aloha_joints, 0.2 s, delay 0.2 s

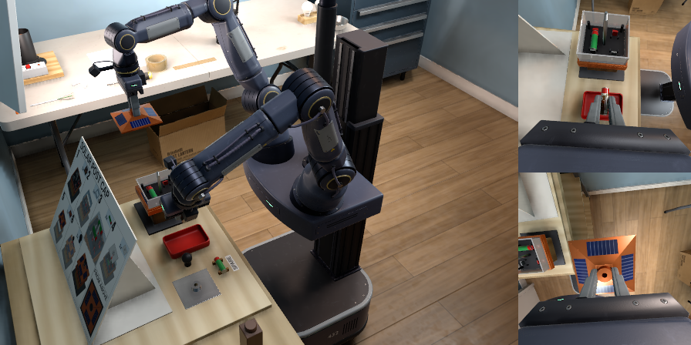R joints -8 19 4 77 -21 88 13, 477 -229 222, 0 0 -100, 0 -100 0, 26. L joints -12 26 -17 90 19 67 78, 487 154 119, 0 -50 -86, -100 0 0, 13. Torso joints 420. Base. Camera 731 1054 978, -36 -69 -62, -88 47 -1
[-0.209, 0.451, -0.304, 1.571, 0.335, 1.174, 1.369, 0.12, -0.135, 0.334, 0.063, 1.342, -0.365, 1.537, 0.221, 0.23, 0.420, 0.000, 0.000, 0.000]

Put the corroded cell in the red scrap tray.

[-0.134, 0.531, -0.297, 1.631, 0.373, 1.053, 1.251, 0.08, -0.136, 0.333, 0.064, 1.342, -0.365, 1.538, 0.221, 0.18, 0.420, 0.000, 0.000, 0.000]
